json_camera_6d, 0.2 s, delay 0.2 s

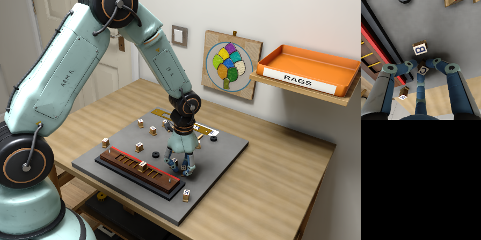R 5 157 1058, -3 85 53, 100 -2 8, 23, tips 0 -18 147, 18 10 146, -17 10 146. Base. Camera 739, 4 -85 -53
{"arm": {"position": [0.005, 0.157, 1.058], "rotation": [-0.081, -0.531, 0.843, 0.996, -0.017, 0.085], "gripper": 0.023, "thumb": [0.000, -0.018, 0.147], "index": [0.018, 0.010, 0.146], "middle": [-0.017, 0.010, 0.146]}, "base": [0.000, 0.000, 0.000]}

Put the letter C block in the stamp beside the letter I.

{"arm": {"position": [0.005, 0.157, 1.058], "rotation": [-0.081, -0.531, 0.843, 0.996, -0.017, 0.085], "gripper": 0.007, "thumb": [0.000, -0.009, 0.143], "index": [0.007, 0.004, 0.141], "middle": [-0.007, 0.004, 0.141]}, "base": [0.000, 0.000, 0.000]}
